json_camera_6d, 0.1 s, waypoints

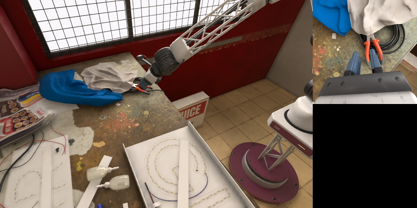R -67 -111 920, -60 45 66, 28 -66 70, 27. Camera 622, 0 -73 -68
{"arm": {"position": [-0.067, -0.111, 0.920], "rotation": [-0.751, -0.604, -0.268, 0.278, -0.657, 0.701], "gripper": 0.027}}

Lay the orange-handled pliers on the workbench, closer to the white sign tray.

{"arm": {"position": [-0.062, -0.086, 0.936], "rotation": [-0.749, -0.605, -0.272, 0.271, -0.654, 0.706], "gripper": 0.027}}
